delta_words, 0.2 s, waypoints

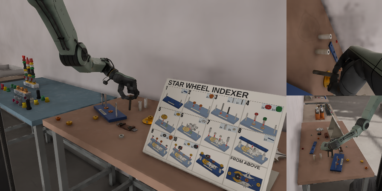R -70 356 1193, 22 70 -68, 95 0 30, 0, tips 23 42 129, 25 66 132, 8 54 76, -13 52 67. Base. Camera 442, 0 27 96, 100 1 0

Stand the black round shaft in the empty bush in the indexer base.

R left 17 up 11 near 4 tipaway 0t501508495i502491494m500500500r500500500
